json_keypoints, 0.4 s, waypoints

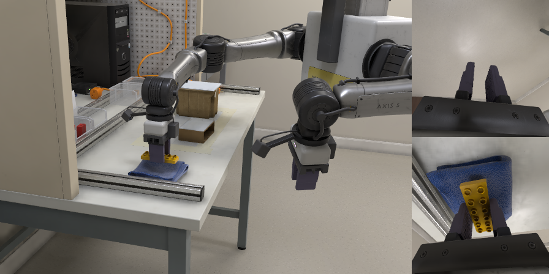R 650 29 62, 0 0 -100, -64 -76 0, 31. L 485 425 139, -13 -21 -97, -32 -92 24, 22. Base. Camera 1013 1081 521, -40 -85 -34, -91 42 3
{"right": {"points": [649.5, 29.0, 181.6, 665.9, 48.6, 61.6, 633.2, 9.8, 61.5]}, "left": {"points": [500.4, 450.2, 255.1, 478.0, 405.6, 144.0, 491.2, 443.9, 133.8]}, "base": [0.0, 0.0, 0.000]}

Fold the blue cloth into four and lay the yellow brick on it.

{"right": {"points": [650.8, 28.4, 157.6, 665.9, 45.4, 37.6, 636.8, 11.4, 37.5]}, "left": {"points": [501.0, 449.9, 254.4, 478.9, 404.7, 143.4, 492.1, 443.0, 133.1]}, "base": [-0.3, 0.1, 0.000]}
